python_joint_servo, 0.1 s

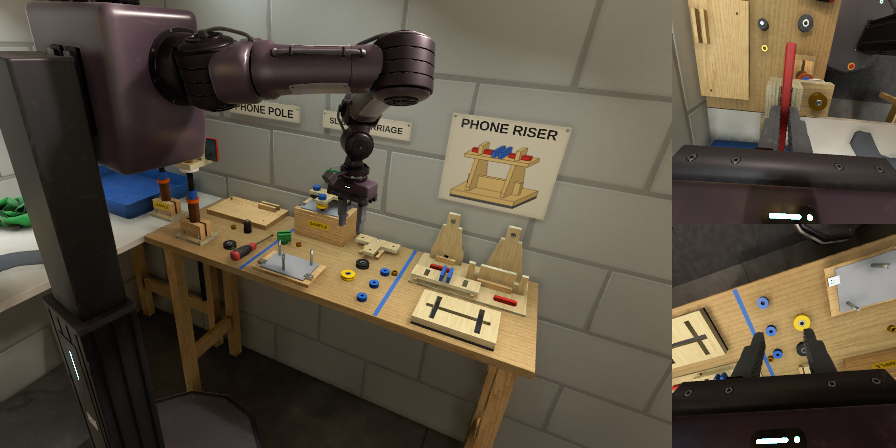R joints 104 65 -124 115 -68 -4 -41, 401 -301 212, 0 -1 -100, 3 100 -1, 43. L joints 134 67 -132 128 -77 14 68, 379 274 335, 1 -5 -100, -98 -20 0, 9. Torso joints 875. Base. Camera -354 -782 649, 74 51 -44, 59 -80 5
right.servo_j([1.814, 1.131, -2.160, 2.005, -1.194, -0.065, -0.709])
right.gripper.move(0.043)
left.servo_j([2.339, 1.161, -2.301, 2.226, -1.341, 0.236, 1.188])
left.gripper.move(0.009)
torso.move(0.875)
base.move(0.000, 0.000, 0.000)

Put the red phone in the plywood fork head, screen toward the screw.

right.servo_j([1.813, 1.131, -2.160, 2.004, -1.192, -0.066, -0.709])
left.servo_j([2.336, 1.162, -2.302, 2.226, -1.339, 0.233, 1.187])
left.gripper.move(0.023)
